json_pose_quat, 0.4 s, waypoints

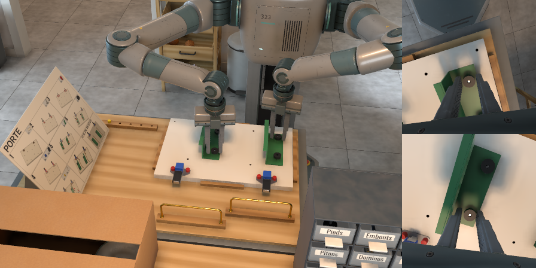R 526 -196 853, 0 0 -100, -17 99 0, 30. L 426 17 852, 0 0 -100, 16 99 0, 30. Base. Camera 1725 -68 1935, -76 -11 -65, -13 99 -1
{"right": {"position": [0.526, -0.196, 0.853], "rotation": [0.002, 0.087, -0.996, 0.001], "gripper": 0.030}, "left": {"position": [0.426, 0.017, 0.852], "rotation": [0.001, -0.078, -0.997, 0.000], "gripper": 0.030}, "base": [0.000, 0.000, 0.000]}

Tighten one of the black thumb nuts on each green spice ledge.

{"right": {"rotation": [0.002, 0.456, -0.890, 0.000]}, "left": {"position": [0.427, 0.017, 0.852], "rotation": [0.003, 0.306, -0.952, -0.003]}}
